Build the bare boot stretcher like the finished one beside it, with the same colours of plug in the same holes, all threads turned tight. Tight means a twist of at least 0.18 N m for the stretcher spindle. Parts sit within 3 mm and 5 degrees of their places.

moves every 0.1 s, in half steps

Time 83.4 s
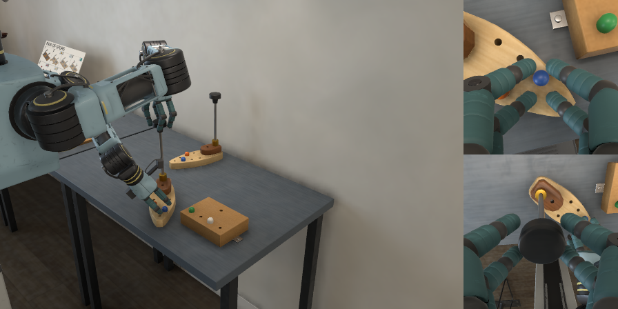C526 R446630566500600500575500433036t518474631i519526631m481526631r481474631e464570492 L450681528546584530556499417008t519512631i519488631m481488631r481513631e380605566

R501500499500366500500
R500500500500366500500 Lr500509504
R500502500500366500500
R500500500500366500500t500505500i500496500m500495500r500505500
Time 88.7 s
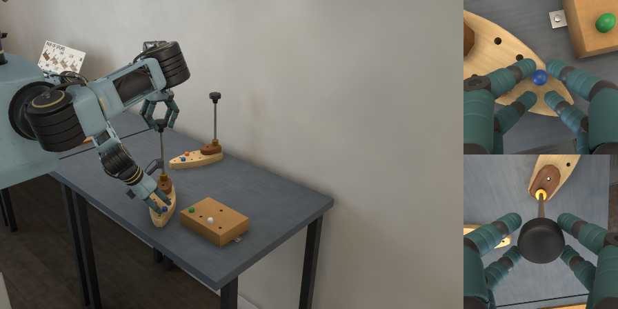C526 R446630566500600500423500436032t519475631i519523631m481526632r481474631e464566492 L450681528546584530555499417008t519512631i519488631m481488631r481512632e380605566

R500500500500372500500
R500500500500378500500t500505500m500494500r500505500
R501502499500416500500i500501500m500498500r500505500
R501500499500458500500i500497499m500498499r500504499
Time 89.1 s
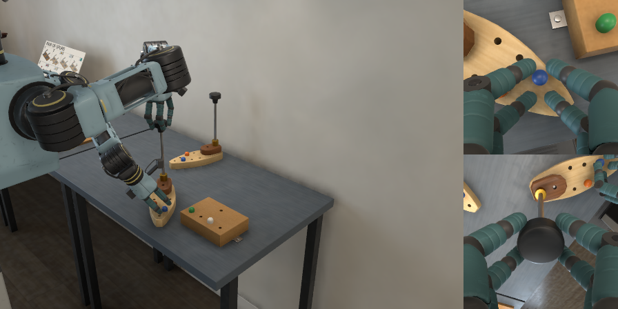C526 R446630566500600500477500403025t519480631i519522631m481522631r481478632e464568492 L450681528546584530556499417008t519512631i519488631m481488631r481512632e380605566

R501500499500486500500t499504499i500492498m500493498r500508498
Rt499504498i500491498m500491497r500509497 Lr500511503
Ri500493498
R500500500500508500500r500509497
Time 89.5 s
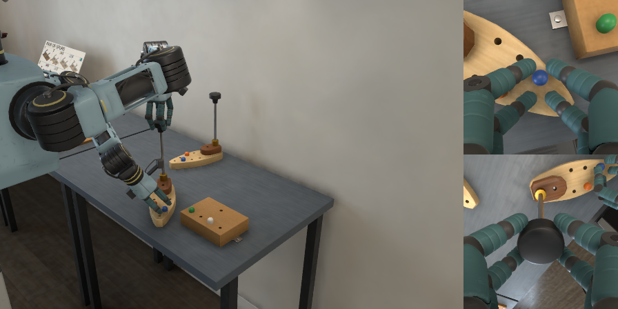C526 R446630566500600500480500402022t519481630i519520631m481521631r481479631e464568492 L450681528546584530556499417008t519512631i519488631m481488631r481512631e380605566

R500500500500544500500
R501500499500584500500m500492498e494484500
R500500497501614499500
R500500497500626500500t500505499i500495499r500506498
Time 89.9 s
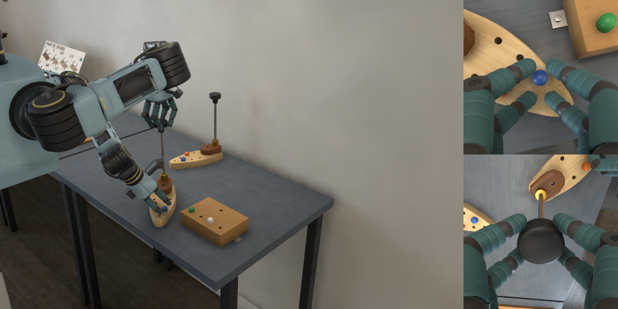C526 R446630566500600500435500424023t518480630i519519630m481521631r481480631e464566492 L450681528546584530556499417008t519512631i519488631m481488631r481512631e380605566

R497500497500628500500
R497500497500630500500
R497502497500630500500
R497502497500630500500m500495499
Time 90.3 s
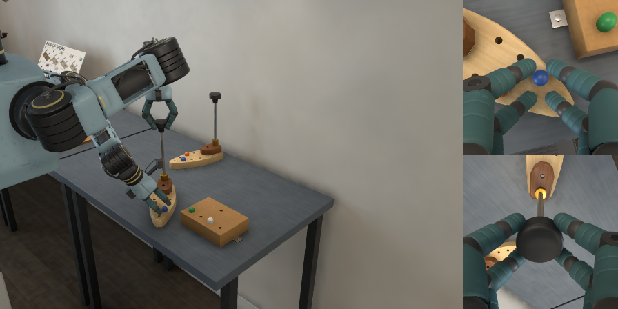C526 R446630566501600500400501492025t519478631i519520631m481519630r481481630e463564492 L449681528546584529555499417008t519512631i519488631m481488631r481512631e380605566

R497502497500628500500
R497502494500630500500m500497499r500503500 Lr500510504
R497502497501630501500
R496502499501622501500m500494498r500505499
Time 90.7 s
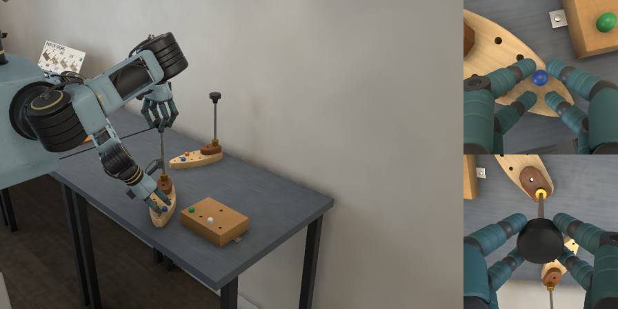C526 R446630566500600500424500565022t519480631i519519631m481521631r481479631e462561492 L450681528546584529555499417008t519512631i519488631m481488631r481512631e380605566

R496502499501586501500
R497502500500544500500m500491498r500508498
hold
Rt500503499i500499499m500490497
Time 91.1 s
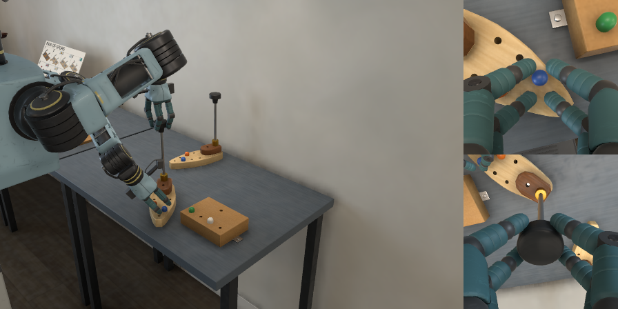C526 R446630565501600500444500583018t519482630i519516630m481522631r481478631e461560492 L450681528546584530555499417008t519512631i519488631m481488631r481511631e380605566

hold
R499500499t500502499m500493498r500506498 L500510503
Rt500501500i500499500m500498499r500502499 L500494503r500512504
R499498499t500499500i500501500m500501500r500499500 L500472503t500506500i500494500m500493500r500519504
Rt500497500i500503500m500503500r500497500 L499448499t500511500i500489500m500488500r500525502
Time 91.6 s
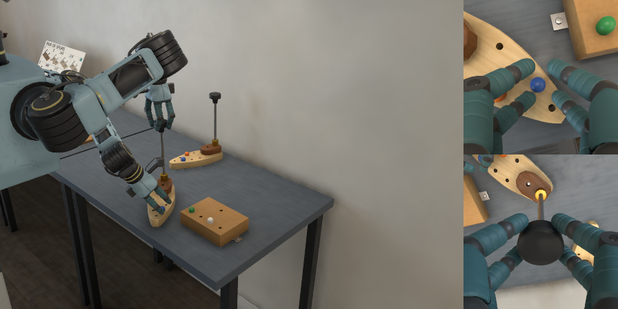C526 R446630566500600500444500583020t519481630i519518630m481523631r481477631e461560492 L450679529545584530556500417013t519515631i519486631m481486631r481523634e380604566

R499492499t500494500i500505500m500505500r500495500 L490432493r500509499
R497472497t500487501i500514501m500511500r500490500 L472430483r500498497
R496450496t500492501i500512501m500507500r500493500 L457434472r500492497
R492430491500494500500t500487501i500516501m500512500r500488500 L455448471
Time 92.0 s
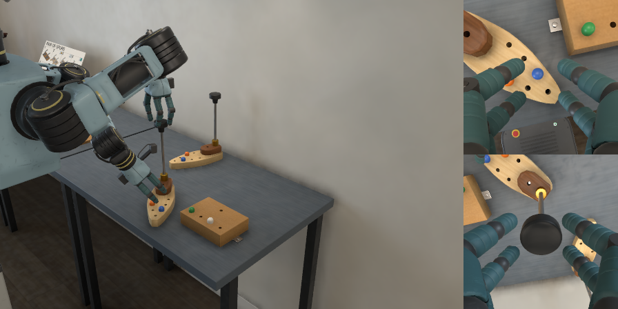C526 R446625565500600500445500583042t519471631i519529631m481532631r481469631e461558491 L445667526546584530556500417030t519523631i519477631m481477631r481526632e379599569

R486420486500486500500t500491500m500507500r500492500 L465462475
R480428480500478500500 L479478484
R479444478500476500500 Lr500499500
R485468484
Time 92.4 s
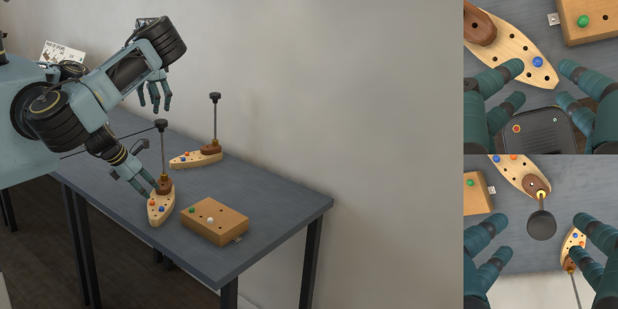C526 R443613562500600501435500576059t519462631i519538631m481537631r481462631e461552488 L441663523546584530556500417030t519523631i519477631m481477631r481524631e379597570

R493484493499492501500
R497496497
hold
hold
hold
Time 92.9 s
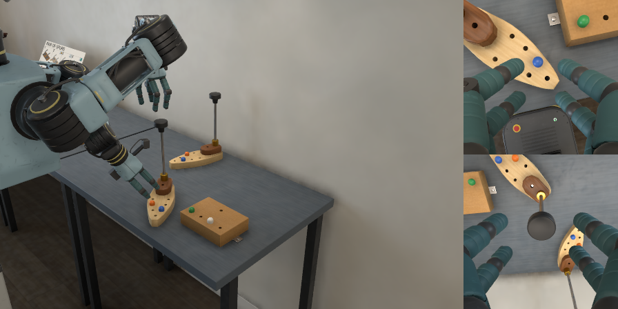C526 R442612562500600500433500575059t519462631i519538631m481537631r481462631e461552488 L441663523545584531556500417030t519523631i519477631m481477631r481523631e380597570

hold
R497500497
R494498497
hold
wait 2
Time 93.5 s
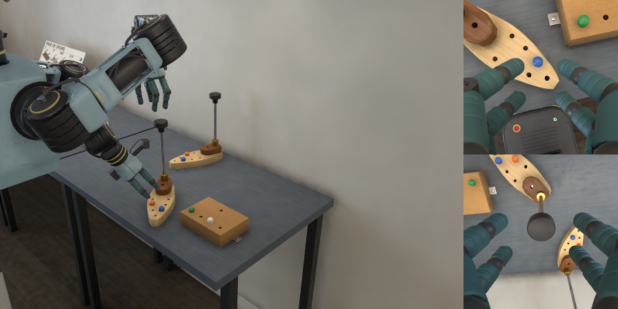C526 R442612562500600500433500575059t519462631i519538631m481537631r481462631e461551488 L441663523545584531556500417030t519523631i519477631m481477631r481523631e380597570

hold
R499500499
hold
hold
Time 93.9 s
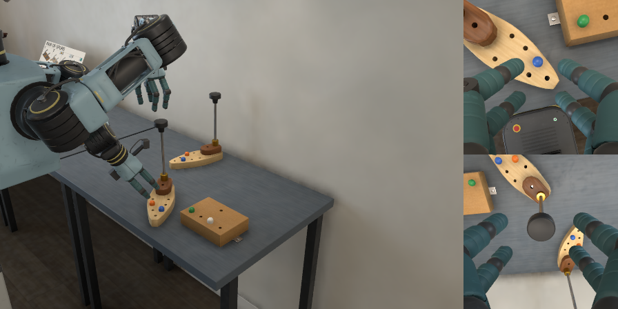C526 R442612562500600500433500575059t519462631i519538631m481537631r481462631e461551488 L441663523545584531556500417030t519523631i519477631m481477631r481523631e380597570

hold
hold
hold
hold
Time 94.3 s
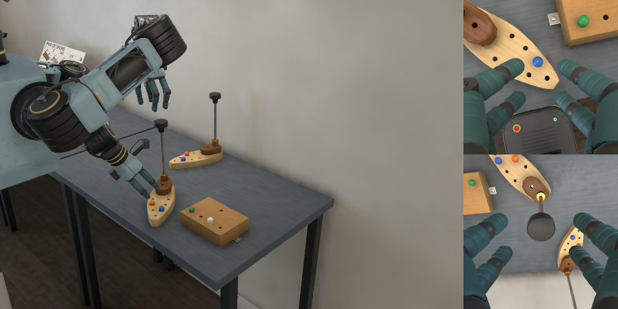C526 R442612562500600500433500575059t519462631i519538631m481537631r481462631e461552488 L441663523545584531556500417030t519523631i519477631m481477631r481523631e380597570

done
